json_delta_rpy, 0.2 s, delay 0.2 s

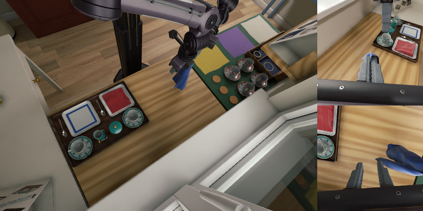R 405 -85 306, -18 -2 -98, -16 99 1, 27. L 402 50 298, 27 -83 -48, -95 -31 0, 2. Base. Camera 627 -450 886, -20 30 -93, 63 77 12

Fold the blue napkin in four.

{"right": {"position": {"x": 5.9, "y": -7.3, "z": -11.9}, "rotation": {"roll": 0.3, "pitch": 4.0, "yaw": -6.0}}, "left": {"position": {"x": -3.2, "y": 4.1, "z": 8.7}, "rotation": {"roll": 3.2, "pitch": 1.1, "yaw": -0.4}, "grip": 0.00}}
